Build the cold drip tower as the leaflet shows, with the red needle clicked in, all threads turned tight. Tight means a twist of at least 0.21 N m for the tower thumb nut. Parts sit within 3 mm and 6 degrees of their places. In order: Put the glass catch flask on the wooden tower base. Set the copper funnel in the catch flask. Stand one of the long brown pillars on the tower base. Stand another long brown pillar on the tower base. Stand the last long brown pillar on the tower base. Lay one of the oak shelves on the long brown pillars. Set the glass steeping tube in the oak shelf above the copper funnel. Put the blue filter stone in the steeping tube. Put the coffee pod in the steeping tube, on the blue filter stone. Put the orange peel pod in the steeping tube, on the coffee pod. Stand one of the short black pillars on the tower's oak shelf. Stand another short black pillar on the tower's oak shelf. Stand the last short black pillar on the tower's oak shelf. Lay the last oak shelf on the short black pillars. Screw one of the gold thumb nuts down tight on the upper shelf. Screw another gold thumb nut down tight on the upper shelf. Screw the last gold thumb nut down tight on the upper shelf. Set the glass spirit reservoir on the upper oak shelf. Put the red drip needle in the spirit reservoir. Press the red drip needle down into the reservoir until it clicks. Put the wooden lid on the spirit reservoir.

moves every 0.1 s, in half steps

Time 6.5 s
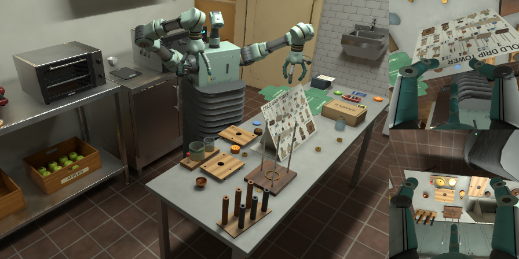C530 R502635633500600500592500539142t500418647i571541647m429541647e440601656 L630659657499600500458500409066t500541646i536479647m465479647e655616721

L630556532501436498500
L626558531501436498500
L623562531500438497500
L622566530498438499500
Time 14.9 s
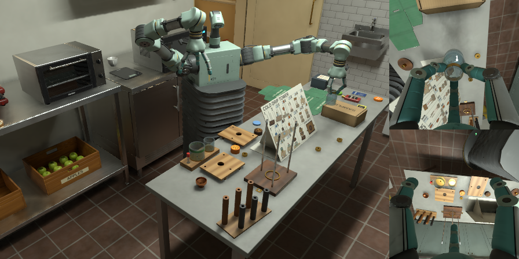C530 R502634633500600500592500539142t500418647i571541647m429541647e440601656 L693684675500600500592500461029t500523646i520487647m482489646e670638741

R497458500e504458495 L497454500e498456493
R496444502e505446497 L499442502e498446493
R496432502e507438501 L499430502e497438492
R497432503e509436502 L497430503e497438492
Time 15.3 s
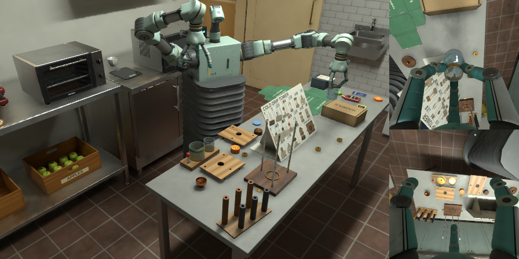C530 R502625633500600500592500539142t500418647i571541647m429541647e440592656 L694674675500600500592500461029t500523646i520487647m482489646e670630740

R497436503e507440501 L496434502e497442492
R499446502e505448497 L496444502e499448492
R497446500e504450495 L497446500e499448492
R497446500e504448495 L497446500e499448492
